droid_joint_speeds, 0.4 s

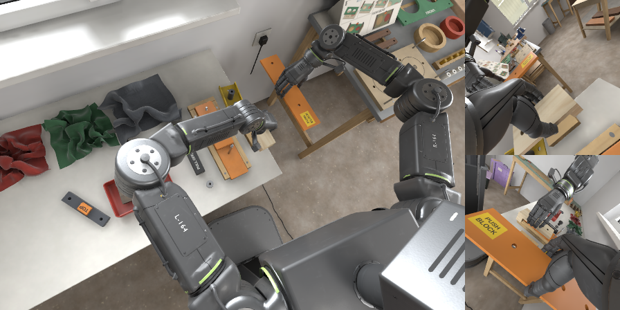R joints 87 43 -98 68 130 -77 -82, 545 -218 156, -9 -1 -100, -18 98 0, 64, tips 13 0 105, 17 77 106, 3 76 105, -10 76 103, -23 74 92. L joints 92 20 -110 100 94 -34 -10, 443 -74 124, 0 0 -100, -7 100 0, 48, tips 14 -9 105, 17 -70 105, 3 -69 105, -11 -69 102, -23 -64 92. Torso joints 791. Base. Camera 244 231 866, 20 -23 -95, -36 -92 15

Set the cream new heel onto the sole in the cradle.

[0.00, 0.00, 0.00, -0.01, 0.00, 0.00, -0.01, 0.39, 0.000, 0.000, 0.000, 0.000, 0.000, 0.000, 0.000, 0.000, 0.000, 0.000, 0.000, 0.000, 0.000, 0.000, 0.000, 0.15, 0.61, -0.13, 0.73, -0.27, 0.01, 0.21, 0.59, -0.002, -0.001, 0.001, 0.000, 0.000, 0.000, 0.000, 0.000, 0.000, 0.001, 0.003, 0.000, 0.000, 0.000, 0.000, 0.001, 0.000, 0.000, 0.000]
